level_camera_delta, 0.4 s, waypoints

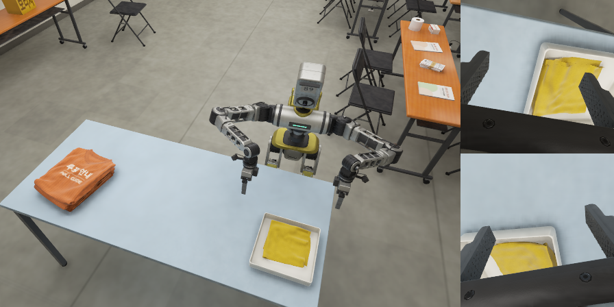R 92 1233 964, -7 98 -20, 32 21 93, 99. L 518 1209 865, -7 98 -21, -32 -22 -92, 99. Base. Camera 1430, 1 72 69, 100 -1 0

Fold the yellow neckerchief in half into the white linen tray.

done
